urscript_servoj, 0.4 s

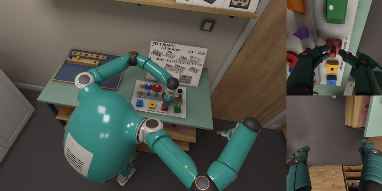R joints 104 141 -69 109 115 -99 -30, 272 -555 1013, 0 0 -100, 89 46 0, 126, tips 0 -75 146, 12 74 147, -12 74 147. L joints 126 15 -78 85 -84 89 -54, 397 -154 867, 3 4 -100, -87 -48 -4, 21, tips 0 19 145, 12 -19 146, -12 -19 146. Torso joints 371. Base. Camera -239 -380 1824, 50 33 -80, 60 -79 5
servoj([1.8234, 2.4544, -1.2095, 1.8984, 2.0136, -1.7250, -0.5220]) # right
rq_move(0) # right
set_thumb([0.000, -0.075, 0.146]) # right
set_index([0.012, 0.074, 0.147]) # right
set_middle([-0.012, 0.074, 0.147]) # right
servoj([2.2062, 0.2625, -1.3630, 1.4813, -1.4688, 1.5590, -0.9473]) # left
rq_move(212) # left
set_thumb([0.000, 0.019, 0.145]) # left
set_index([0.012, -0.019, 0.146]) # left
set_middle([-0.012, -0.019, 0.146]) # left
set_torso([0.371])
set_base([0.000, 0.000, 0.0000])

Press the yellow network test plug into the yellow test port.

servoj([2.2155, 0.2657, -1.3546, 1.4803, -1.4594, 1.5675, -0.9485]) # left
rq_move(196) # left
set_thumb([0.000, 0.024, 0.145]) # left
set_index([0.012, -0.023, 0.146]) # left
set_middle([-0.012, -0.023, 0.146]) # left
set_base([0.000, 0.000, -0.0001])
